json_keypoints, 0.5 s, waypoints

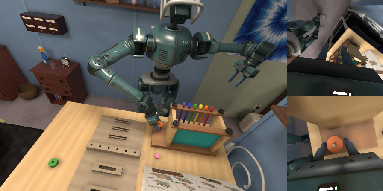R 434 -99 45, 11 46 -88, 97 -23 0, 58. L 334 324 294, 2 -20 -98, 99 11 -1, 39. Base. Camera 869 -304 719, -71 15 -69, 12 99 9
{"right": {"points": [420.8, -154.9, 150.9, 396.0, -90.3, 45.3, 472.1, -108.6, 45.3]}, "left": {"points": [331.8, 348.4, 411.7, 363.1, 327.2, 294.0, 304.4, 320.8, 294.4]}, "base": [0.0, 0.0, 0.000]}

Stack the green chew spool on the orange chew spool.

{"right": {"points": [419.2, -164.3, 191.1, 394.8, -100.5, 85.0, 471.0, -118.2, 85.6]}, "left": {"points": [331.9, 347.9, 411.9, 363.2, 326.6, 294.3, 304.4, 320.2, 294.6]}}
